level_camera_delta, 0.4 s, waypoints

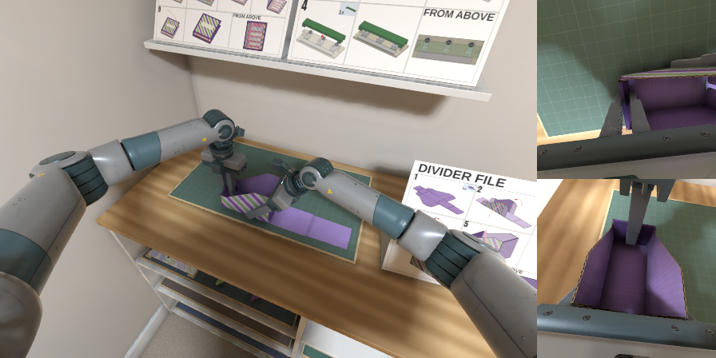R -37 622 541, -61 75 27, 40 0 92, 92. L -131 617 584, 1 100 0, 91 -1 -41, 14. Base. Head 10 43. Camera 649, 0 69 73, 100 0 0

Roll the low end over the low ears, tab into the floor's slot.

R500500500500500500499 L499501501500500501497 B500500500
